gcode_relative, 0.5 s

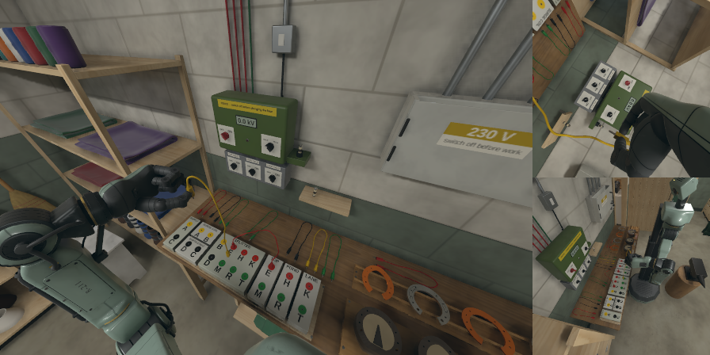R 386 -282 541, -75 -64 -17, 65 -76 1, 0, tips 24 43 129, 25 67 131, 8 54 76, -13 52 67. Base. Head -62 38. Camera 71 -76 839, 37 -70 -62, -88 -47 0

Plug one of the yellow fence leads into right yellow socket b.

G4 P0
